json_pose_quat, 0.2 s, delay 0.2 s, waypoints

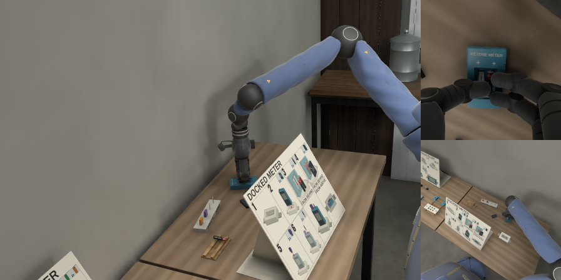R 764 -136 28, 0 -1 -100, 42 -91 1, 0, tips 0 -12 159, 15 9 160, -15 10 160. Base. Camera 168 1326 894, 40 -82 -40, -91 -40 -10
{"arm": {"position": [0.764, -0.136, 0.028], "rotation": [0.005, 0.977, 0.214, -0.003], "gripper": 0.000, "thumb": [0.000, -0.012, 0.159], "index": [0.015, 0.009, 0.160], "middle": [-0.015, 0.010, 0.160]}, "base": [0.000, 0.000, 0.000]}

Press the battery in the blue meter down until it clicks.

{"arm": {"position": [0.762, -0.135, 0.022], "rotation": [0.001, 0.976, 0.217, -0.005], "thumb": [0.000, -0.002, 0.154], "index": [0.015, -0.001, 0.156], "middle": [-0.015, 0.001, 0.156]}, "base": [0.000, 0.001, 0.000]}
